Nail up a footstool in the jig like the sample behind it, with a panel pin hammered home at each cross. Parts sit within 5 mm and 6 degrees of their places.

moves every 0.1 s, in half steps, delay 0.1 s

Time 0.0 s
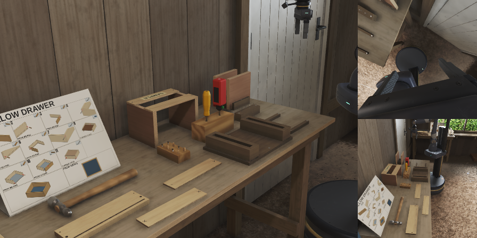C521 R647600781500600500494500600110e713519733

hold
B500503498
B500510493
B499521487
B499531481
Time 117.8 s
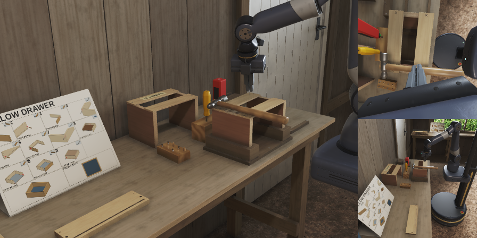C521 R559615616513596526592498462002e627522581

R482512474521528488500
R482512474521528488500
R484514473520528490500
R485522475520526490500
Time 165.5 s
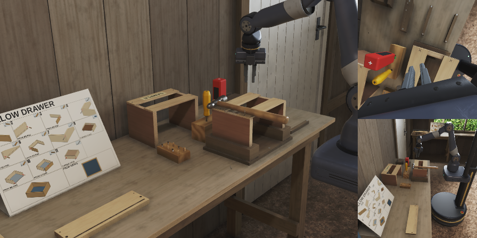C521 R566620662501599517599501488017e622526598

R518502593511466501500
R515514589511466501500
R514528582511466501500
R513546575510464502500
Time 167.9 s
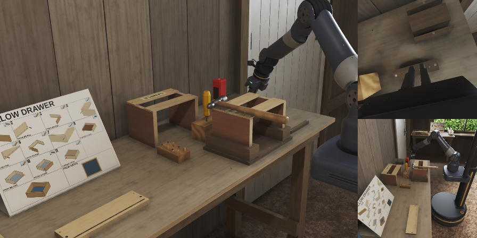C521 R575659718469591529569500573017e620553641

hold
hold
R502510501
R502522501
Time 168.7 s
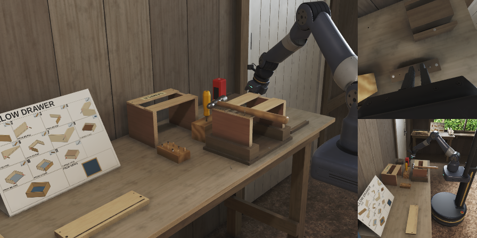C521 R575664718469591529569500573017e619556642

hold
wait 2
R501498498500500500484
hold
hold
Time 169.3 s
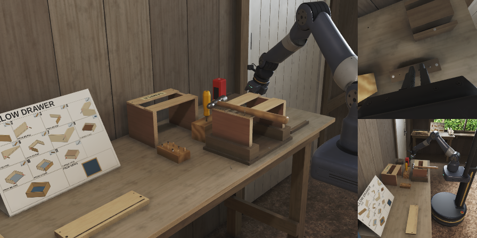C521 R575664718469591529569500573011e619556642

hold
hold
hold
R501488498
R501474498
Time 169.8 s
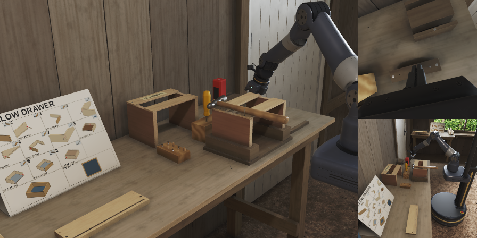C521 R575664718469591529569500573002e619556642

R500458496500502500500
R496446489498508499500
R489434472498518499500
R483426457498528499500
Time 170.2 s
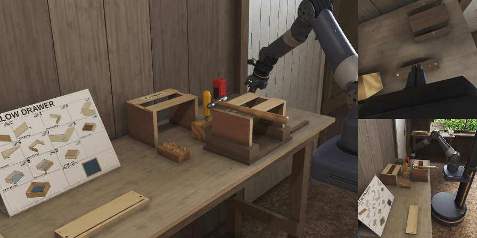C521 R574656717470591529571500571002e619551639

R480424449496534498500
R479422450496536498500
R479422450496536498500
R480422449496536498500
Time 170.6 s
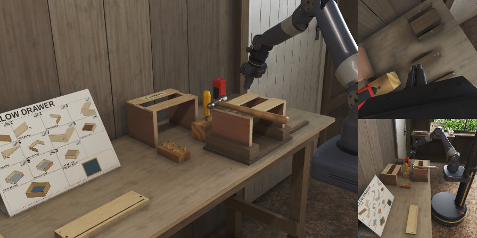C521 R570640708479592534585501552002e618540626

R480422449496536498500
R480422449498536499500
R478428448498536499500
R476436442496536498500
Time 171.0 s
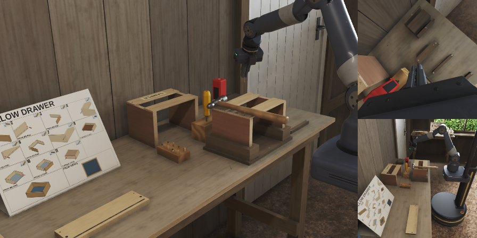C521 R565623696489593536596500528002e618533614

R473454436496534498500
R470470428496534500500
R467486420497536501500
R462496416497536501500
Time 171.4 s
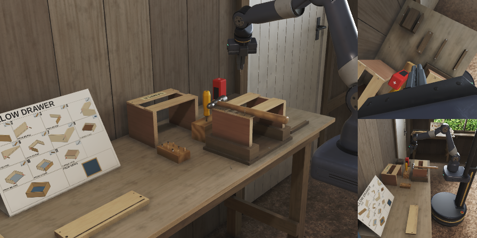C521 R559612682500594535600500502002e617530605

R462500413496534500500
R462502413496534500500
R462506413496536503500
R463508414496536503500
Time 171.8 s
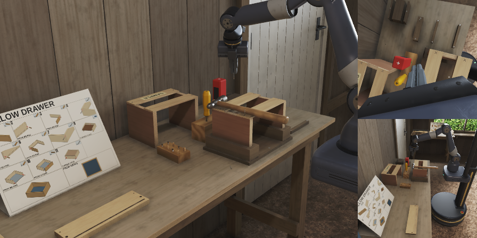C521 R550612663509594532597499475002e612530599

R463512414496536503500
R462516413496536503500
R461516415497534501500
R462518418497534501500
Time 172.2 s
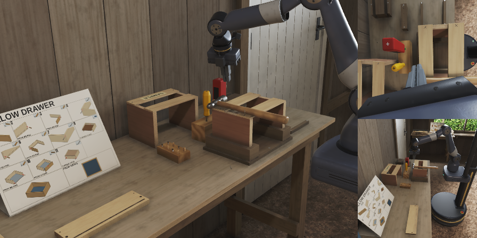C521 R542615644516595527586500450002e606531595

R471526431496528503500
R480534449496522503500
R491538473
R499538493
